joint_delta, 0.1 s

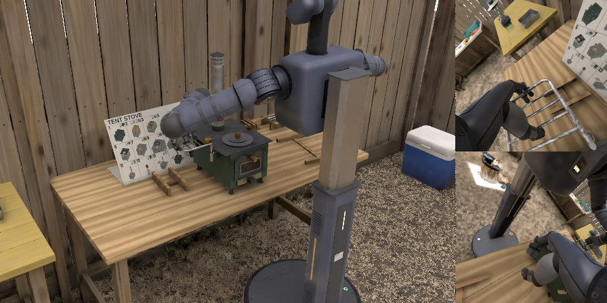R joints 50 66 -55 123 112 -88 -77, 318 -220 1026, -2 0 -100, -64 77 1, 32, tips 15 23 124, 24 70 125, 6 70 125, -10 40 66, -22 39 59. L joints 45 58 -61 118 47 -112 141, 429 333 942, 3 -15 -99, 2 -99 15, 65, tips 14 -2 124, 24 -87 124, 6 -77 123, -10 -43 56, -22 -42 51. Torso joints 781. Base. Camera -1136 1202 1836, 73 -51 -46, -57 -82 1

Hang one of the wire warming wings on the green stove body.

R500501500501500500500500t500500500i500500500m500500500r500500500l500500500 L488496494490487515501485t503462496i498524498m500507499r500501500l500500500 B500500500
